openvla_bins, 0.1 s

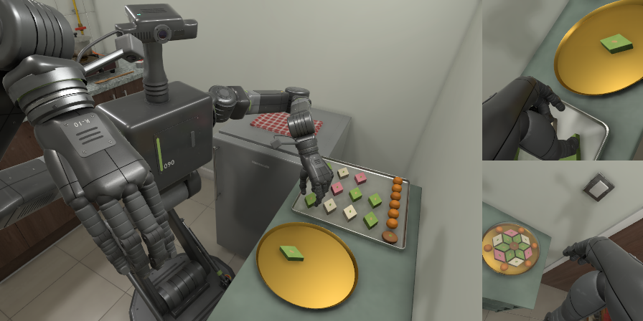R -126 74 339, -2 82 57, 75 39 -53, 96, tips 15 -12 123, 21 106 124, 4 106 125, -13 107 122, -28 104 102. L 211 112 885, -2 82 57, -47 -51 72, 27, tips 15 -18 124, 15 -76 125, 6 -44 74, -10 -40 66, -21 -39 60. Base. Camera 655, 2 -82 -57

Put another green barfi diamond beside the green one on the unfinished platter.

128 128 128 128 128 128 255 128 128 128 128 128 128 128 128 128 128 128 128 128 128 128 132 123 135 128 122 124 72 128 128 128 128 128 128 128 128 128 128 128 128 128 128 128 128 128 128
